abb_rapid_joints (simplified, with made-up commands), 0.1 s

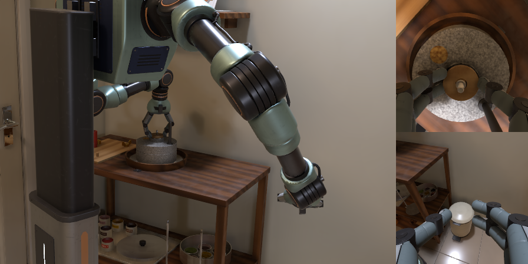R joints -50 65 95 1 30 126, 355 -412 988, 72 51 -47, 61 -79 7, 27, tips 0 -22 145, 12 21 147, -12 21 146. L joints 10 15 96 6 -101 150, 485 354 978, 8 16 -98, 87 -49 0, 40, tips 0 29 146, 12 -28 147, -12 -29 147. Torso joints 904. Base. Camera -702 -1104 1490, 67 70 -26, 73 -68 5
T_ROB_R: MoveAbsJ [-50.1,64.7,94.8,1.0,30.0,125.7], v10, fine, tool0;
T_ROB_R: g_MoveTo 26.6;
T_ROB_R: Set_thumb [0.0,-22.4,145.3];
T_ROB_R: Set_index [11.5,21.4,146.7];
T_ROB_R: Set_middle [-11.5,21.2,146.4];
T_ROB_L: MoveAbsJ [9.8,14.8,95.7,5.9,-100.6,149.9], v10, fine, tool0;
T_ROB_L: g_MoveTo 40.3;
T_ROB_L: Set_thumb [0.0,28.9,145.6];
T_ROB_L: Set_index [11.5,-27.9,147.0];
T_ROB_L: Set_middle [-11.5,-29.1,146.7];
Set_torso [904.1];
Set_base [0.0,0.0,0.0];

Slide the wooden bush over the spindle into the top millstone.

T_ROB_R: MoveAbsJ [-50.1,64.8,94.8,1.0,30.0,125.7], v10, fine, tool0;
T_ROB_R: g_MoveTo 26.9;
T_ROB_R: Set_thumb [0.0,-21.9,145.7];
T_ROB_R: Set_index [11.5,20.9,145.9];
T_ROB_R: Set_middle [-11.5,21.5,146.5];
T_ROB_L: MoveAbsJ [9.7,14.8,95.7,6.0,-100.3,149.9], v10, fine, tool0;
T_ROB_L: g_MoveTo 44.0;
T_ROB_L: Set_thumb [0.0,30.9,145.6];
T_ROB_L: Set_index [11.5,-30.9,147.0];
T_ROB_L: Set_middle [-11.5,-32.1,146.7];
Set_base [0.0,0.2,0.0];
